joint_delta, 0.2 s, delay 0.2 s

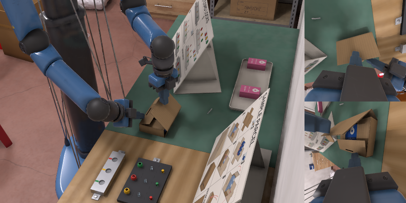R joints -16 6 63 52 -74 -43, 383 49 49, -17 74 -65, 59 -45 -67, 0. L joints -13 0 95 1 -97 21, 425 132 112, -2 -1 -100, 13 -99 1, 0. Torso joints 837. Base. Camera 1336 -427 1012, -67 37 -65, 53 84 -6

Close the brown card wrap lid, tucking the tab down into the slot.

R497497499492503505501 L473479468514543530500 B500500500
